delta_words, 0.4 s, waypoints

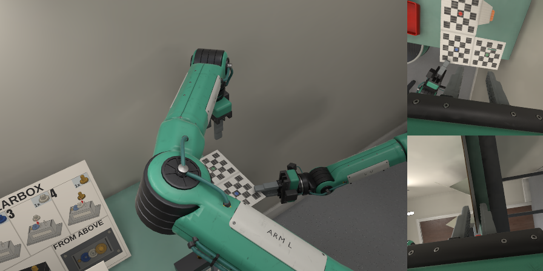R 105 881 670, -99 -1 -15, -1 100 0, 18. L -23 627 693, -3 100 5, -56 -6 83, 40. Base. Camera 1681, -5 68 73, 100 8 0

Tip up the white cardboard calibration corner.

R left 18 near 2 tipaway 0 L left 2 up 2 away 2 tipaway 0 B500500500
